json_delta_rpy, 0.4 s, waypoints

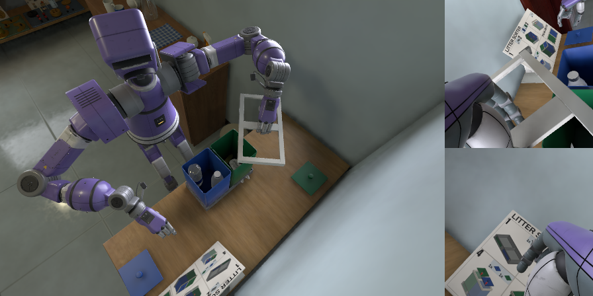R 439 -241 240, 41 11 -91, 88 23 42, 27, tips 15 18 124, 15 76 125, 6 43 74, -10 40 66. L 389 281 409, -4 -1 -100, -65 76 2, 27, tips 15 -26 124, 20 -68 125, 3 -67 125, -13 -66 122. Base. Camera 663 -183 1145, -35 33 -88, 66 75 2

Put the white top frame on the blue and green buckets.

{"right": {"position": {"x": 0.2, "y": -0.1, "z": 0.9}, "rotation": {"roll": 0.0, "pitch": -0.1, "yaw": 0.0}, "grip": 0.29, "thumb": {"thumb_x": 0.1, "thumb_y": -0.1, "thumb_z": 0.0}, "index": {"index_x": 0.0, "index_y": -0.3, "index_z": 0.0}, "middle": {"middle_x": 0.0, "middle_y": -0.1, "middle_z": -0.6}, "ring": {"ring_x": 0.0, "ring_y": 0.4, "ring_z": 0.4}}, "left": {"position": {"x": -25.1, "y": -107.3, "z": -42.1}, "rotation": {"roll": -0.6, "pitch": 1.3, "yaw": -25.4}, "grip": 0.13, "thumb": {"thumb_x": 0.4, "thumb_y": -31.9, "thumb_z": -11.9}, "index": {"index_x": -0.3, "index_y": 19.0, "index_z": -5.9}, "middle": {"middle_x": 0.6, "middle_y": 9.6, "middle_z": -3.4}, "ring": {"ring_x": 0.4, "ring_y": 4.3, "ring_z": -1.2}}}
